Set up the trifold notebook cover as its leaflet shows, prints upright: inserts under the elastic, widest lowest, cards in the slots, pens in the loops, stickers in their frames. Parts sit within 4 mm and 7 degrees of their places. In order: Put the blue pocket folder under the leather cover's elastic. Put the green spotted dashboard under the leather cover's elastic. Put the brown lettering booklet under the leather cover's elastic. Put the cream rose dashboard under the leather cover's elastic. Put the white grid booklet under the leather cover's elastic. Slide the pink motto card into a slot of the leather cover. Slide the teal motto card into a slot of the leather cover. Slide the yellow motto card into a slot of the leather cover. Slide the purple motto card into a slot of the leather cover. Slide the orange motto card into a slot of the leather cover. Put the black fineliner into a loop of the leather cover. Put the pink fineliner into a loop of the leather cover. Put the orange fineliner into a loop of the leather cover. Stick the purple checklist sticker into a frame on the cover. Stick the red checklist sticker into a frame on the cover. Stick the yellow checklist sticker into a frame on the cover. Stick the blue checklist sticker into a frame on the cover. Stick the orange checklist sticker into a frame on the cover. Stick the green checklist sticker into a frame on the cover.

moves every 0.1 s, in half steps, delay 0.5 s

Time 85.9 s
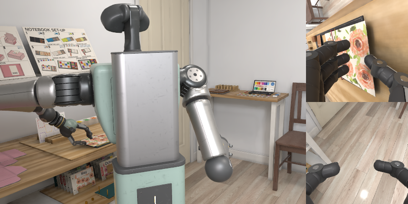C511 R577643638511553584599500487048t500466629i523603629m500532631r477600631e556609500 L412613613565567537442574467022t500521645i523481646m500481646r477481646e337543519

L509500505489500509500
L508500507480500517500
L506498508475500520500
L506498505476500519500
L500498494485500514500
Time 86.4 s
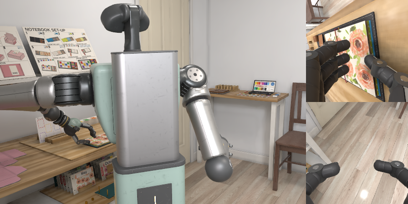C511 R577643638511553584599500487048t500466629i523603629m500532631r477600631e556609500 L414613617564567537442574466022t500521645i523481646m500481646r477481646e338544523

L490498484
L489498482
L491498487
L494500492
L495500493
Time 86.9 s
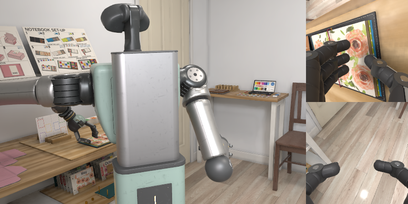C511 R577643638511553584599500487048t500466629i523603629m500532631r477600631e556609500 L415613618553581523432557454022t500521645i523481646m500481646r477481646e341540537

hold
hold
hold
L489494491507502501500
L476488485516504503500
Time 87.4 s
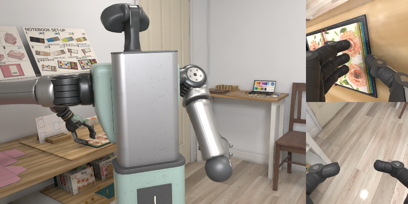C511 R577643638511553584599500487048t500466629i523603629m500532631r477600631e556609500 L413613615553582523432557454022t500521645i523481646m500481646r477481646e340540533

L467482480523506504500
L461478474526506504500
L454476471530506505500
L451476471533508505500
L448474471536508505500
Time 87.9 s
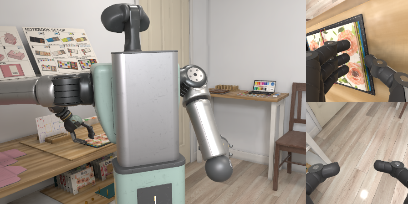C511 R577643638511553584599500487048t500466629i523603629m500532631r477600631e556609500 L410612613552581527431559458022t500521645i523481646m500481646r477481646e339540528

L448474471536508505500
L448474471534508506500
L447476473534506506500
L447478475534508506500
L446480477534508506500
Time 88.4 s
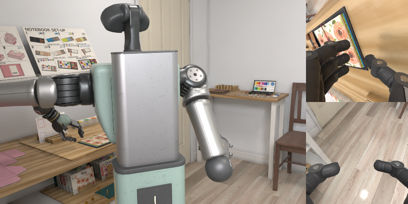C511 R577643638511553584599500487048t500466629i523603629m500532631r477600631e556609500 L397606606551573545426564481022t500521645i523481646m500481646r477481646e337538503

L445480481536508505500e517498441
L444482488536508505500
L442484497534506506500
L441488501534506506500
L441490507534508506500
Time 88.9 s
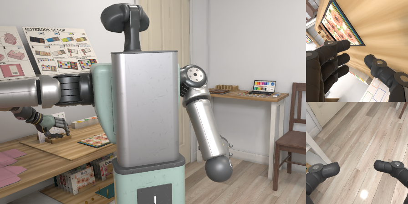C511 R577643638511553584599500487048t500466629i523603629m500532631r477600631e556609500 L382600600551559563421561507022t500521645i523481646m500481646r477481646e341535481

L439492513534508506500
L438494520534506506500
L435494526534506506500
L434494527534508506500
L435496529534508506500
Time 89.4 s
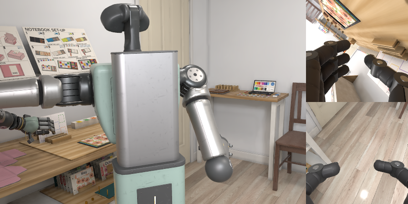C511 R577643638511553584599500487048t500466629i523603629m500532631r477600631e556609500 L366595599554539575420550532022t500521645i523481646m500481646r477481646e344535474

L435496529534506506500
L440496527533506505500
L453496523527506505500
L467496517520504504500
L481494510514502502500
